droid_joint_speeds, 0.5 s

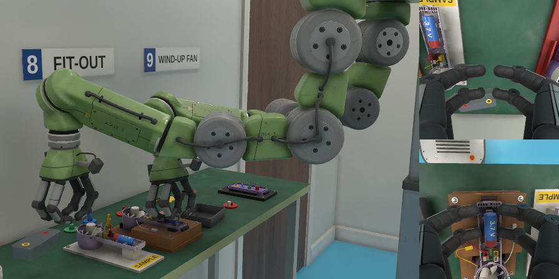R joints -43 19 49 33 143 136 84, 414 190 849, -23 10 -97, 0 99 10, 23, tips 18 -20 130, 18 20 131, -18 19 130, -18 -19 130. L joints 29 4 69 39 122 146 2, 504 431 902, 0 0 -100, 1 100 0, 9, tips 18 13 131, 18 -12 131, -18 -13 131, -18 13 130. Torso joints 671. Base. Camera -231 1123 1255, 50 -84 -19, -86 -51 2

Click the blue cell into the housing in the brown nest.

[-0.09, 0.12, 0.02, -0.16, -0.26, 0.10, -0.01, 0.82, 0.000, 0.000, 0.000, 0.000, 0.000, 0.000, 0.000, 0.000, 0.000, 0.000, 0.000, 0.000, 0.00, 0.00, 0.00, 0.00, 0.00, 0.00, 0.00, 0.93, 0.000, 0.000, 0.000, 0.000, 0.000, 0.000, 0.000, 0.000, 0.000, 0.000, 0.000, 0.000, 0.000, 0.000, 0.000, 0.000]
